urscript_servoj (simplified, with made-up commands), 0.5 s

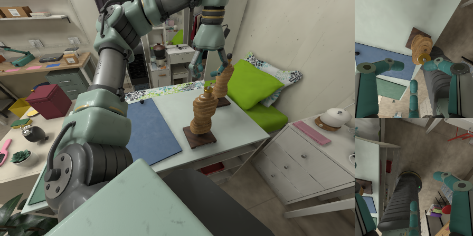R joints 128 28 -117 61 -101 124 -61, 572 -260 349, 0 0 -100, -70 -71 0, 131, tips 0 -112 126, 47 27 146, -47 27 146. L joints 123 46 -92 94 -119 140 -67, 457 270 347, 0 0 -100, 42 -91 1, 45, tips 0 31 133, 26 -15 133, -26 -15 133. Torso joints 306. Base. Head 43 45. Camera 86 55 543, 51 48 -71, 68 -73 0
right: servoj([2.2273, 0.4870, -2.0405, 1.0587, -1.7671, 2.1644, -1.0605])
right: rq_move(21)
right: set_thumb([0.000, -0.112, 0.126])
right: set_index([0.047, 0.027, 0.146])
right: set_middle([-0.047, 0.027, 0.146])
left: servoj([2.1521, 0.8040, -1.6089, 1.6451, -2.0720, 2.4471, -1.1682])
left: rq_move(175)
left: set_thumb([0.000, 0.031, 0.133])
left: set_index([0.026, -0.015, 0.133])
left: set_middle([-0.026, -0.015, 0.133])
set_torso([0.306])
set_base([0.000, 0.000, 0.0000])
set_head([0.7505, 0.7853])

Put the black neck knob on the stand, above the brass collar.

right: servoj([2.2259, 0.4862, -2.0411, 1.0554, -1.7670, 2.1646, -1.0629])
right: rq_move(20)
right: set_thumb([0.000, -0.111, 0.126])
left: servoj([2.2715, 1.0756, -1.8517, 1.5634, -2.1763, 2.4212, -1.4857])
left: set_index([0.027, -0.015, 0.133])
set_base([0.000, 0.000, -0.0006])
